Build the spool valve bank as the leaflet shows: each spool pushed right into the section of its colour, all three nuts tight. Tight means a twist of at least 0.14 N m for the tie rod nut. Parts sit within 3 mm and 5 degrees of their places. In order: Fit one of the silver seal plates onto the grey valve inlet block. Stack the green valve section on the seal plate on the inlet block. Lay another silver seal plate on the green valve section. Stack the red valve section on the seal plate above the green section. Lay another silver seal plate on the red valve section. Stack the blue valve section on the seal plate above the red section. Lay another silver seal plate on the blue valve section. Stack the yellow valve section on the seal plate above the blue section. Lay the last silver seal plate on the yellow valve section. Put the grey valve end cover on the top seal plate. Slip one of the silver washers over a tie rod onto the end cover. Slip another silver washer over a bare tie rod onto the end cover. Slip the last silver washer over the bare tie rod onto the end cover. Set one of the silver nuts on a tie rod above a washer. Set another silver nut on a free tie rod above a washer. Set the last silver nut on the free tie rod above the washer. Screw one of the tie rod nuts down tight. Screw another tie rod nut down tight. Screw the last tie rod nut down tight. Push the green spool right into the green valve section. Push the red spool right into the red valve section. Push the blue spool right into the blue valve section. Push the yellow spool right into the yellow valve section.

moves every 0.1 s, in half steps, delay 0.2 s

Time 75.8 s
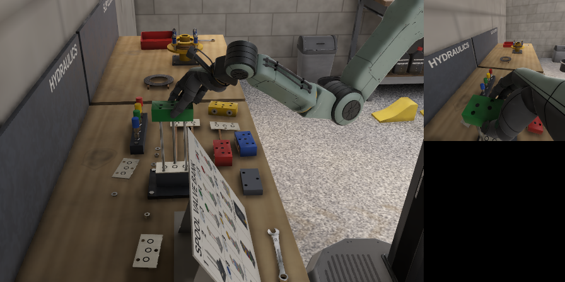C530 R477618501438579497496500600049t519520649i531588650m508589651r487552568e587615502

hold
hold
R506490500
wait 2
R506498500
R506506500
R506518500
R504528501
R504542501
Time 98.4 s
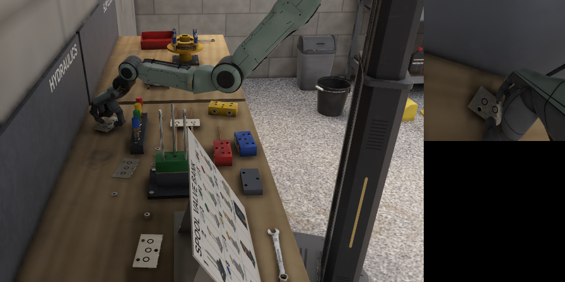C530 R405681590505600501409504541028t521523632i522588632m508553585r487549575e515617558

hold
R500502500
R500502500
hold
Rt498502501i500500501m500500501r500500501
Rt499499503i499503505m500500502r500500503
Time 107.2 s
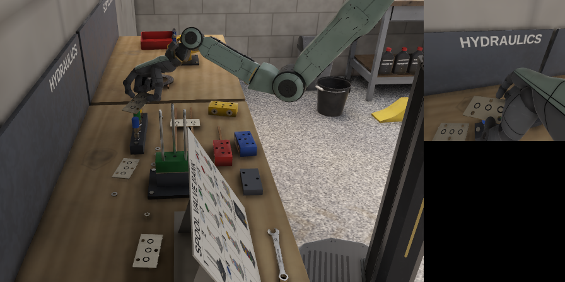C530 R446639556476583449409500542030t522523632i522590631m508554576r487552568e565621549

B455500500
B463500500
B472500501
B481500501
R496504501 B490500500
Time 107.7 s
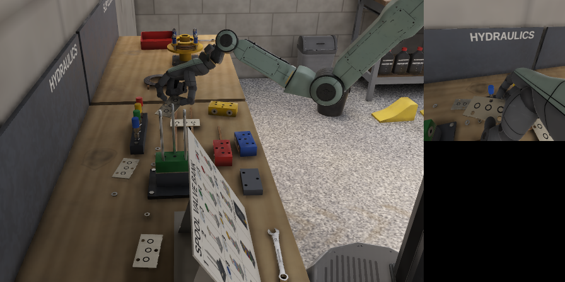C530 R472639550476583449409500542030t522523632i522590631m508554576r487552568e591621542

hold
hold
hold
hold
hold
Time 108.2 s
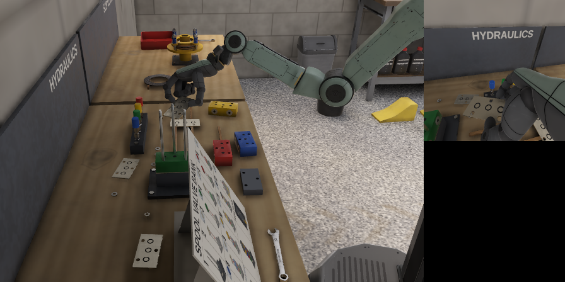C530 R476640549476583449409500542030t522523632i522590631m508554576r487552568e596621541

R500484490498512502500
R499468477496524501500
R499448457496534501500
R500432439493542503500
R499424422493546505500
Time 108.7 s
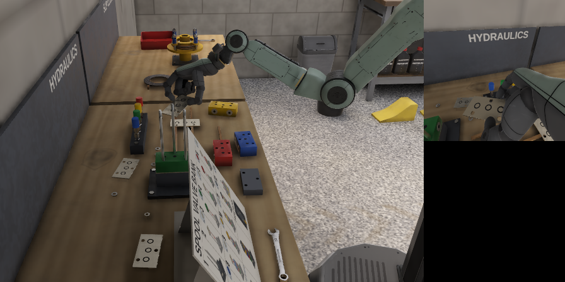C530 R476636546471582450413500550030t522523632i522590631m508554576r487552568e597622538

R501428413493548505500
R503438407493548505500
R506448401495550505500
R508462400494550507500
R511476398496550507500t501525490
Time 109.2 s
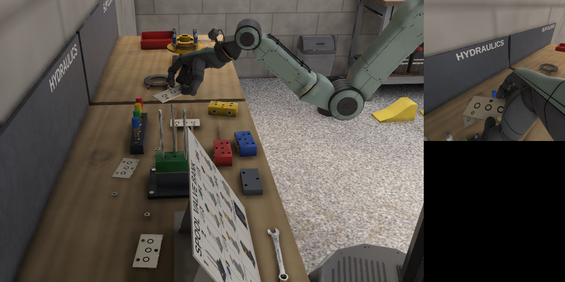C530 R475618526449577462443502582030t522523632i522590631m508554576r487552568e597623523

R510492412498546508500
R510504431498540508500
R507514455499530506500
R504520478500518502500
R501516494
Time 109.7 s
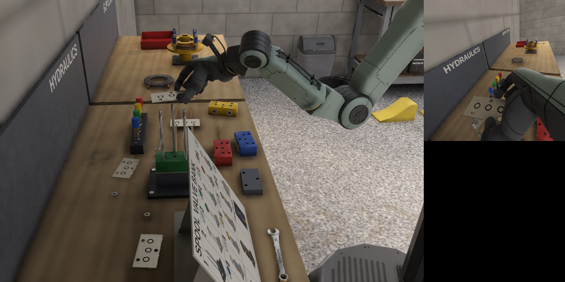C530 R478612503431571488485502599030t522523632i522590631m508554576r487552568e594620503

hold
hold
hold
R500502500
R500504498500500502500
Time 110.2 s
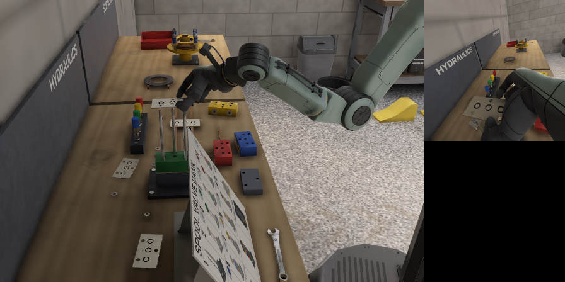C530 R478615500430571493493502600030t522523632i522590631m508554576r487552568e594619500

R500508498502502502500
R500508500
R500506500500500502500
R500506500
R502506500
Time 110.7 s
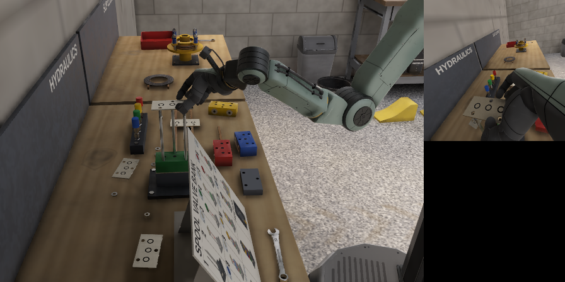C530 R478617500429570494493502600030t522523632i522590631m508554576r487552568e595619500

R502506500
R500508500
R500510500
R500510500
R502510500
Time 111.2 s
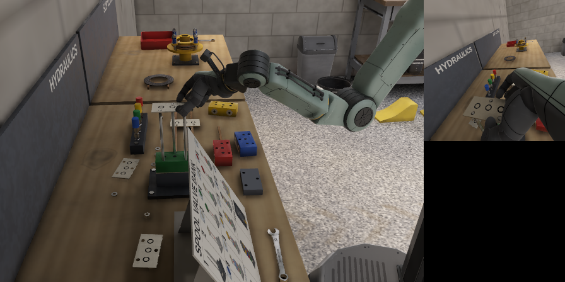C530 R478619500428569494493502600030t522523631i522590631m508554576r487552568e596620501

R502508500
R500506500
R500504500
R500504500
R500504500
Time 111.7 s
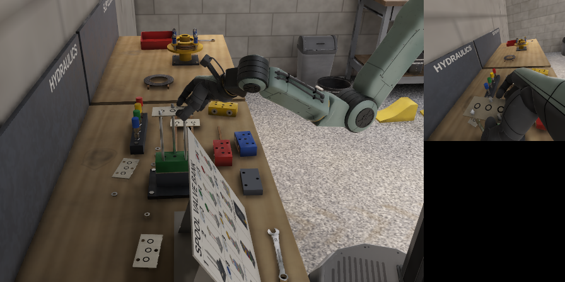C530 R478622500428570494493502600030t522523631i522590631m508554576r487552568e597621501

R502504500
R502506500
hold
hold
hold
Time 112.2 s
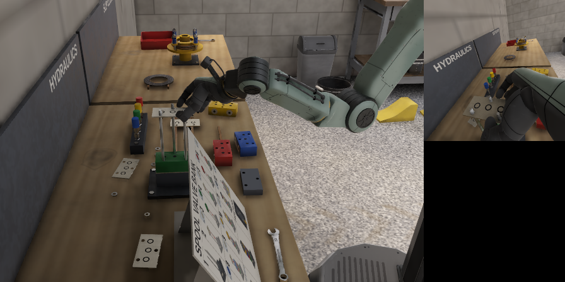C530 R478622500428569494493502600030t522523631i522590631m508554576r487552568e597621501

R500498500503500496500
R500494500
R500494500502500498500
hold
R500502500
R500506500
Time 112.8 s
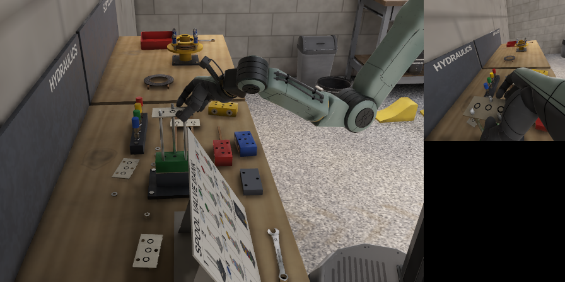C530 R478622500429571495493500600030t522523631i522590631m508554576r487552568e596621501

R500508500
R500506500
R500504500
R502504500
hold
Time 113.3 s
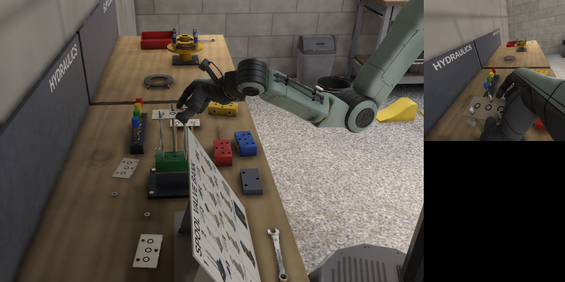C530 R478623500429571495493500600030t522523631i522590632m508554576r487552568e597621501

hold
Rt501525490i504477492
hold
hold
R500506500
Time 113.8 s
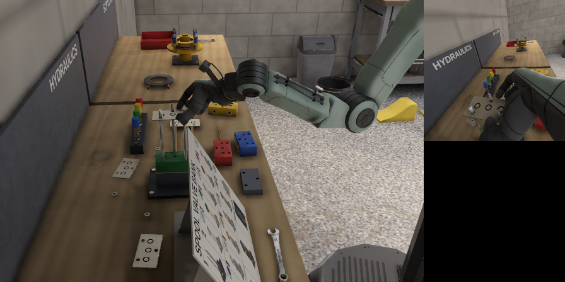C530 R478624500429571495493500600030t522523631i522590632m508554576r487552568e597621501

R500514500
R500524500500498500500
R500536502
R500550502
R500560500
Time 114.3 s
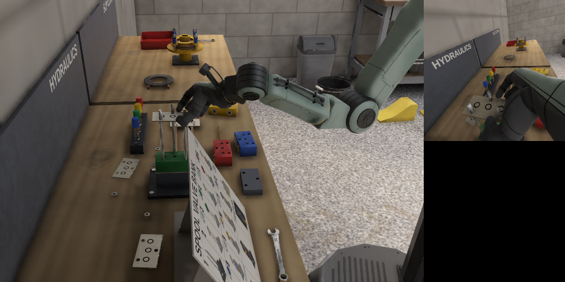C530 R478627500429571495493500600030t523524631i522591633m508554576r487552568e598622501

R500566502
R502568502
R502566502
R500560502
R500548500
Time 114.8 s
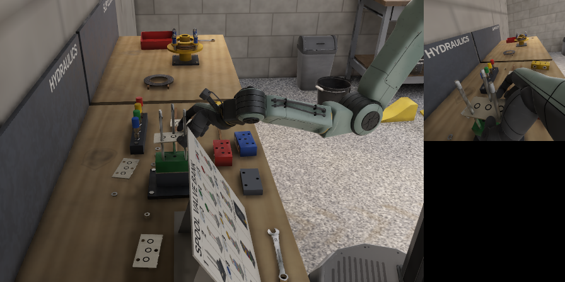C530 R478643500429571495493500600030t523524631i522591633m508554576r487552568e602624503

R500534500
R500522502
R500516502
hold
hold
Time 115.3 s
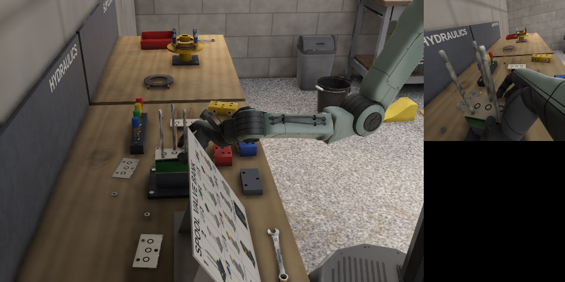C530 R478655500429571495493500600030t523524631i522591633m508554576r487552568e603625504

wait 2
Rt500513496i502487496
R500500502t499500500i500499500
Rt500499501i500501501
Rt499499502i500501502
R500498500t499499502i499502503
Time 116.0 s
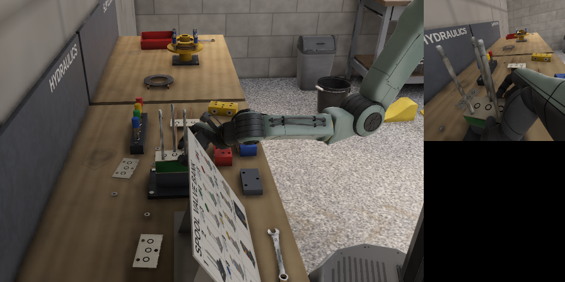C530 R478657500429571495493500600030t522524631i522591633m508554576r487552568e604625504

Rt498497505i499503505m500499503r500499502
Rt497494508i498504507m500498508r500497507
Rt499495506m500498509r500497508
Rt498497504m500499508r500498508
Rm500500505r500499505
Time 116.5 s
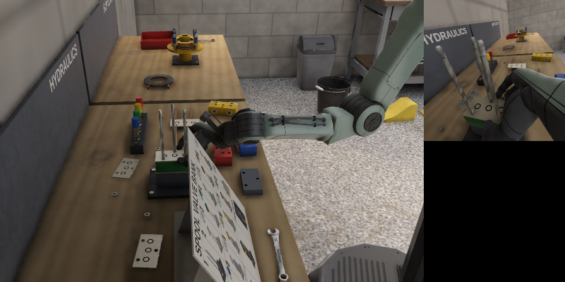C530 R478656500429571494492500600037t520518639i521596640m508553582r487550572e604625504

R506494501t500499500i499500500m500500504r500500503
R516484501r500500502
R530474502
R542468504500498500500
R545474507502496498500
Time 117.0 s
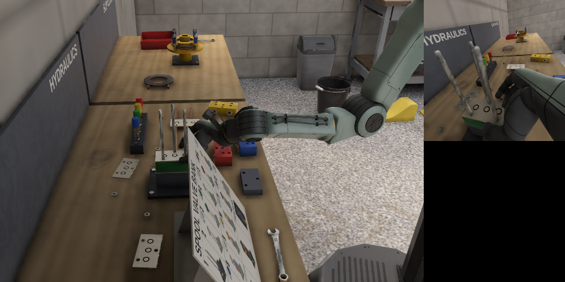C530 R480654500429571494492500600039t519516640i519596642m508552589r487548579e605626504

R539482508502496498500
R527490506
R512496502500498500500
hold
hold
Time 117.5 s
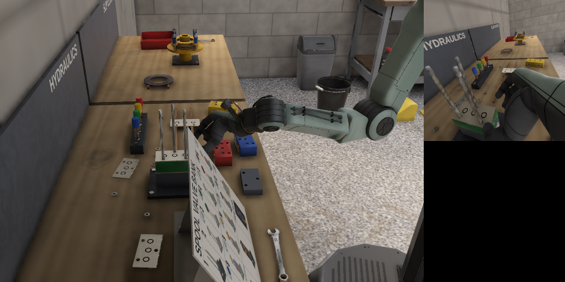C530 R490649502430571493489499599039t519516640i519596642m508552589r487548580e614630507

Ri500501500
Rt501497502i501505503m500500505
Rt502489506i504514507m499503524
Rt501480508i505518508m498527549
Rt498478505i508520504m500564551
Rt497484501i507510502m501561532
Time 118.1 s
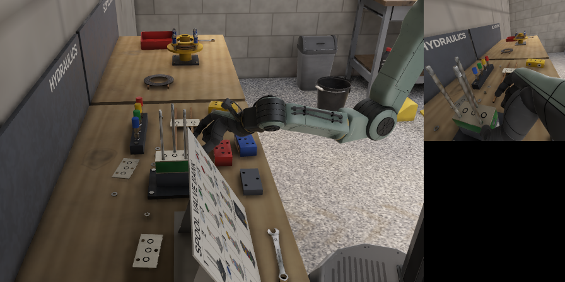C530 R490649502430571493489499599053t521508645i522607647m507552607r487548580e614630507

Rt501491499i506505500m502541510
Rt501497499i503503499m501519500
Ri501503499
hold
hold
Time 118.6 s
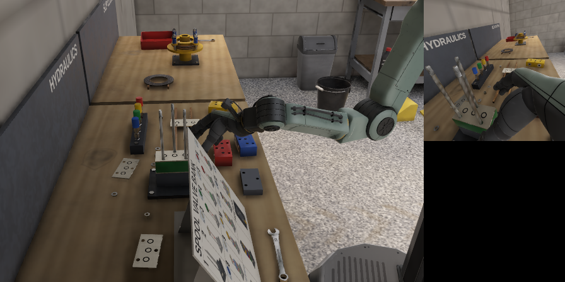C530 R490649502430571493489499599115t520488648i531622650m508623650r487548580e614630507

hold
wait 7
R503504507498488498500t500508501i500498500m500497500
R507506518497474493500t500511501i500495500m500493500
R512508533496460491500t499513501i500493500m500490501
R518512544494452491500t499511500i501494498m500489500
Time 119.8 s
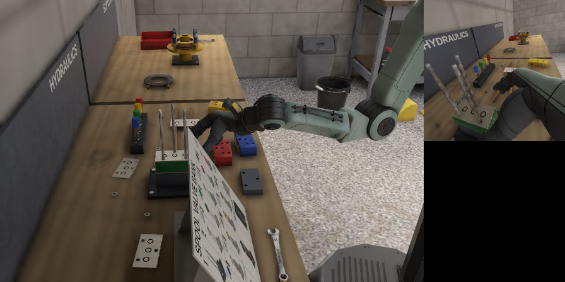C530 R491650503432572488483500598110t520492648i530620651m508623649r487548580e615631508

R521514547496452491500t500511500m500489500
R521514547498454491500t500507500i500495499m500489500
R519514547498456491500t500505500i500495500m500495500
R519514547500456490500i500494500m500495500
R519516547500456490500i500495500m500496500
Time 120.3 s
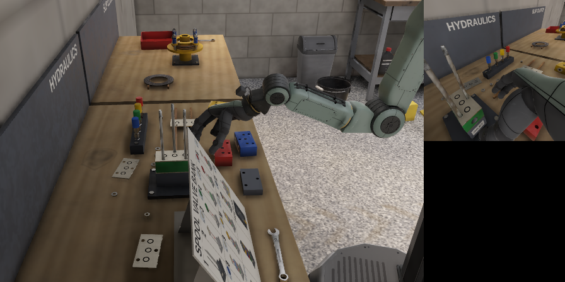C530 R496653512449577461446506584082t520508648i531610650m508608650r487548580e626635519

R519516549500454490500i500499500m501500500
R521514549502452490500t500506500i500498500m500498500r500500499
R521514549504450489500t500501500m500499500r499500500
R523516549505444487500t500502500i500498500m500498500r499500500
R520516551504442489500t500498500i500498500r500500501
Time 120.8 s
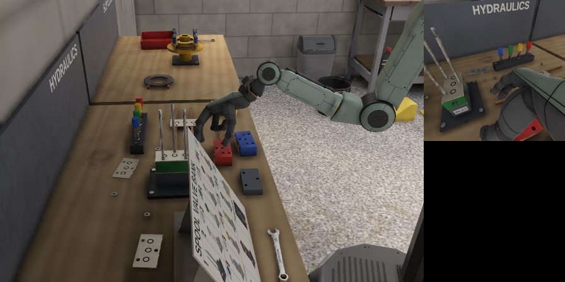C530 R503658526481581444414514550072t519513648i531604650m508603650r487548579e624634527

R518516544506444489500t500498500
R515514536508450491500
R508514520507462493500
R503514507505476495500
R500510502502488498500
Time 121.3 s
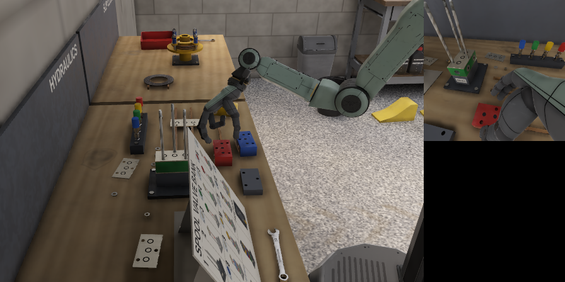C530 R509662538517584448402521503072t519511648i531602650m508602650r486548580e609628538

hold
hold
hold
R500516500
R500532500500502500500
R500536500
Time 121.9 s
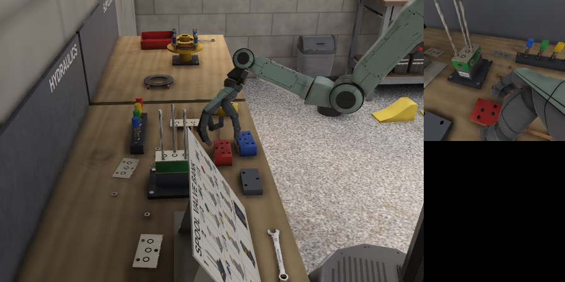C530 R510664539522584451403523495072t519511648i531602650m508602650r486548580e605626540

R500536500
R500532500
R502526500
R502516500
hold
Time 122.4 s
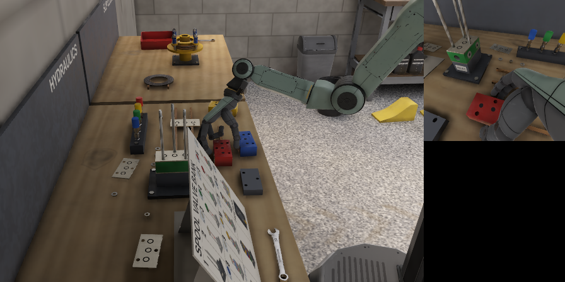C530 R510673539522584451403523496072t519511648i531602650m508602650r486548580e606626539

R504514499
hold
Rt500502500i500498500m500498500
Rt500506500i500495500m500495500
Ri500495500m500495500
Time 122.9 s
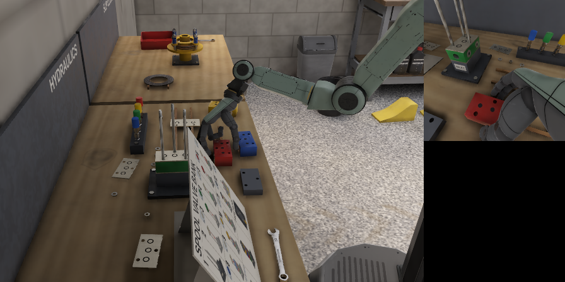C530 R509674539520586453402521496072t519511648i531602650m508602650r486548579e606627539

Rt500505500i500495500m500495500
Rt500504500i500495500m500495500
Rt500504500i500495500m500495500
Rt500499500i500495500m500495500
Ri500495500m500500499
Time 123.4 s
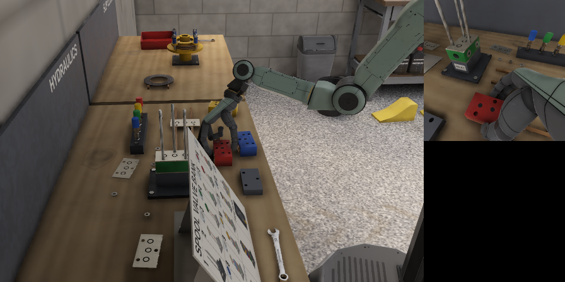C530 R509674539520586453402521496058t519517648i531595650m508595650r486548579e606627539

Ri500495500
Rt501508499i500497499m500496499r500501500
Rt502524497i499490498m500488498r500501498
Rt503538491i498483496m499482495r500500496
R506510499t503540490i498481496m499481495r501500496
R506500499t503542488i498480495m499480494r501500497
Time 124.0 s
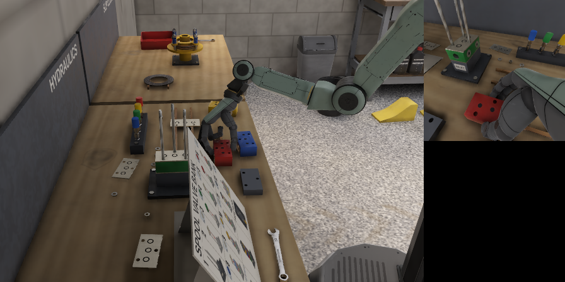C530 R509674539520586453402521496052t520519648i531589650m508591649r486549578e606627539

R504488499r500500497
R502468498r500500497
R500448500r500500497
R498444502t506540489m500479494r500501497
R499450504
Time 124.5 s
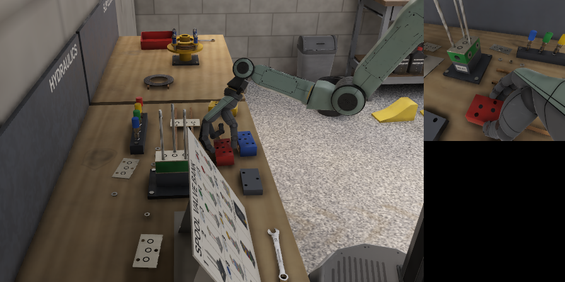C530 R510671538522585451403523496050t516521648i531588649m508591649r486549573e607627539

R499462504t508539489i498480495r500501497
hold
Rt509539489m499479493r500501497
hold
R500492498
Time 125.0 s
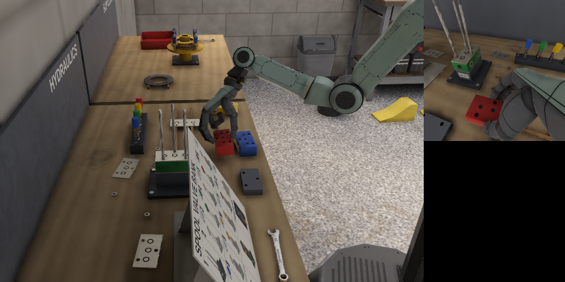C530 R509663539521584451403523496050t516521648i531588650m509591650r486550569e605626540

R497500483501500506500
R493508466500502510500
R491514453499502514500
R492516451499502514500
R496520471500502510500
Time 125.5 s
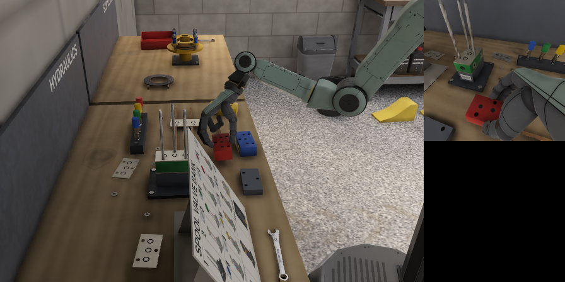C530 R508665535518585451402519497050t518521648i531589650m508591650r486551567e607627538

R500520492
R502514502
R502506502
R502498502t508540488m499480493r500501500
hold
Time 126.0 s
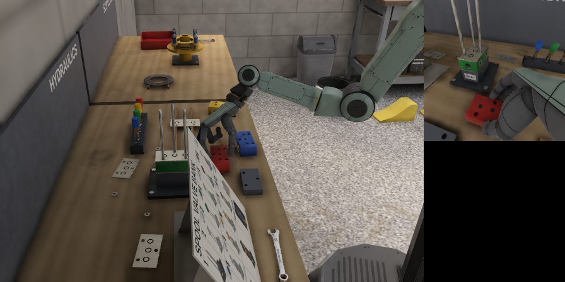C530 R507672528511586451401512497050t518520648i531589650m508590650r486551567e612630534

hold
R500500500t505531493i499484497m499485495
Rt501511499i500495500m500495499
R502498500t499500500i500501500m500501500
Rt499500500
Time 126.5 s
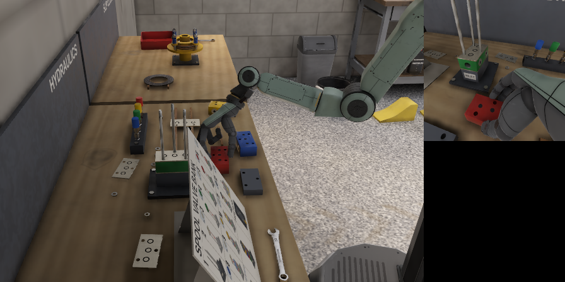C530 R507673528511586451401511498050t520520649i531589649m508590649r486552567e612630534

Ri500501500m500501500
Rt500500499i500501500m500501500
Rt500498499i500503500m500503500
Rt500494499i500507500m500507500r500498503
Rt500493500i500510500m500509500r500497507
Rt500494500i500509500m500508500r500497508
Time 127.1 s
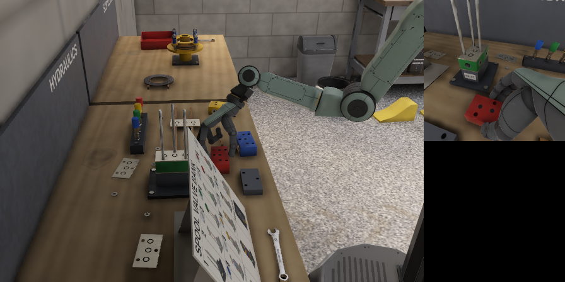C530 R507672528511586451401511498056t519517648i531591650m508593650r486552567e612630534

Rt500497501i500504500m500504500r500499507
Rt500499501i500501500r500500505
R500498500r500500504
R500482500t500501500
R500466500
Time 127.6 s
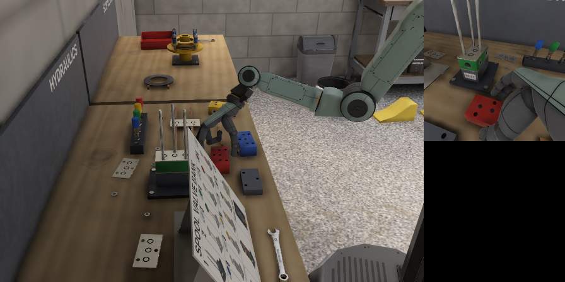C530 R507672528511586451401511498073t519509649i531601650m508602650r486549577e612630534

R502460502498500502500
R503466507497498504500
R501482525492496509500
R500496539487494514500
R501508535487494514500
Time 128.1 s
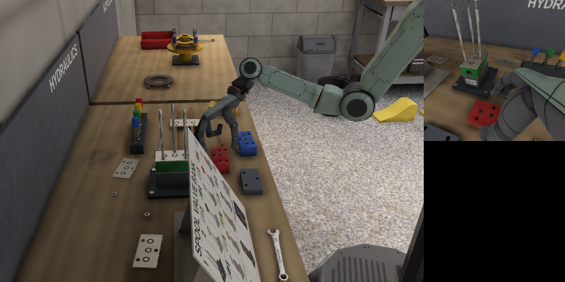C530 R507665529510586450401510497072t519510649i531601650m508602650r486548580e611630535

R500510520492496511500
R500506508
hold
hold
hold
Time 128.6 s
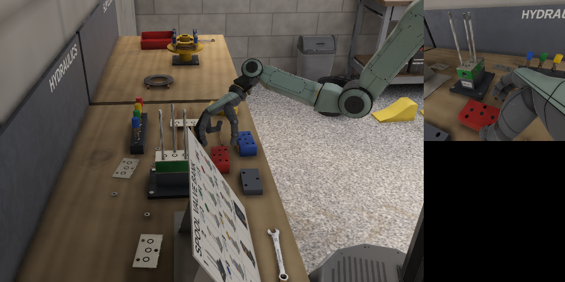C530 R507665536504582443400499493072t519510649i531601650m508602650r486548580e612629539

hold
R502514490498502500500
R504528478498506500500
R503532474500508498500
R502528478500506500500
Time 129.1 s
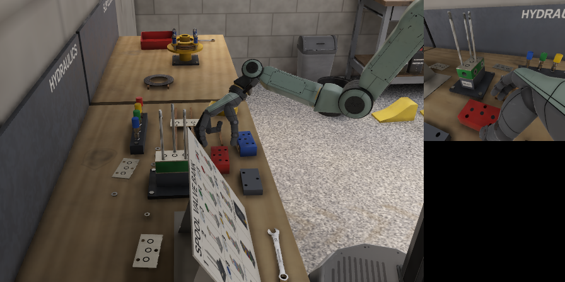C530 R507666535504582442400500493072t519510649i531601650m508602650r486548580e613629538

R502528480500504500500
R501524484
R500512492
hold
hold
